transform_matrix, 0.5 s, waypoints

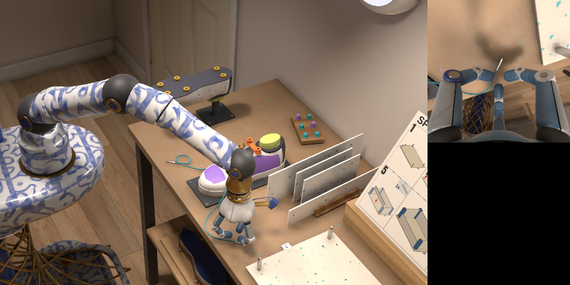R 434 -465 30, 0 -1 -100, -77 -64 0, 20, tips 0 -18 133, 16 9 132, -16 9 133. Base. Camera -128 -1460 1313, 34 69 -65, 90 -43 2
matrix: 0.640 -0.768 0.001 0.434 -0.768 -0.640 -0.006 -0.465 0.005 0.004 -1.000 0.030; gripper: 0.020; thumb: 0.000 -0.018 0.133; index: 0.016 0.009 0.132; middle: -0.016 0.009 0.133
base: 0.000 0.000 0.000

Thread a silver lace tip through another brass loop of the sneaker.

matrix: 0.599 -0.801 0.000 0.436 -0.800 -0.599 -0.005 -0.464 0.004 0.004 -1.000 -0.004; gripper: 0.021; index: 0.016 0.010 0.133; middle: -0.016 0.009 0.132
